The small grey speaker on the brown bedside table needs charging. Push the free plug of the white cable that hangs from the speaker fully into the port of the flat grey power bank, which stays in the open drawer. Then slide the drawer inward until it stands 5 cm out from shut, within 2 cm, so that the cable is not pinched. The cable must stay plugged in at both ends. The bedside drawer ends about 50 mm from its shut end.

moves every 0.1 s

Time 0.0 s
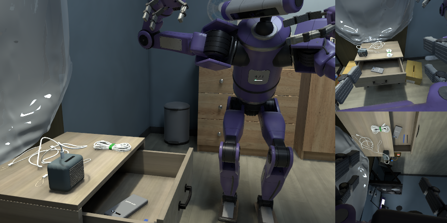C513 R498477524475581448587495450128e480488604 L584493445409527532527482594128e682542457

hold
R500503499 L500503499
R500509499e506506507 L500510499e508504499
R499516499e510513508 L500518499e513509497
R500522499e508520506 L500523499501500500500e513515497
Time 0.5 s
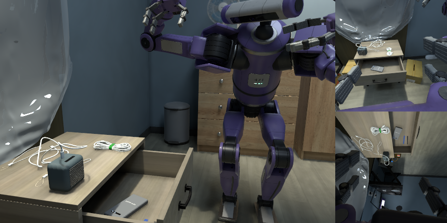C513 R498482524475581448587495450128e482491606 L584499444409527532527481594128e685544457

R500525499e505524502 L499524499e511517498
R500523500e501525498 L500523500e509517498
R500520501e498523494 L500519500e507516497
R500519501e497522493 L500518500e506515497
R500518501e497522494 L500518501e506515498
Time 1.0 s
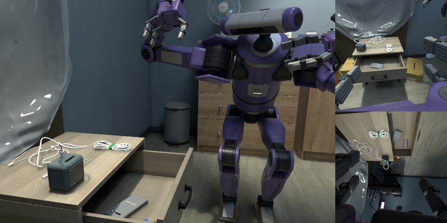C513 R498494524475581448587495450128e483504605 L584510444409527532527481594128e690553455

R500517501e497521494 L501517501e506514499
R500517501e497520494 L501517501499500500500e506513500
R500517501e497519494 L500516501e506511500
R500513501e497515495 L500512501e506507500
Re498506497 L500506501e506502501
